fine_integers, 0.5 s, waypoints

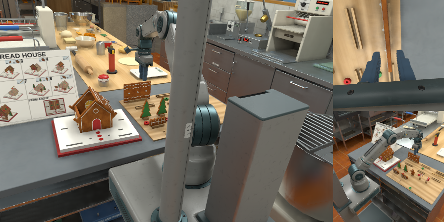R 704 -147 136, 0 0 -100, 100 0 0, 26. Base. Camera -429 406 603, 75 -47 -46, -50 -86 8
70448,-14684,13644,22162,22248,77,2626,0,0,0

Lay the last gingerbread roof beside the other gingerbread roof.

70482,-14523,10909,22167,22196,71,2626,92,-2,6
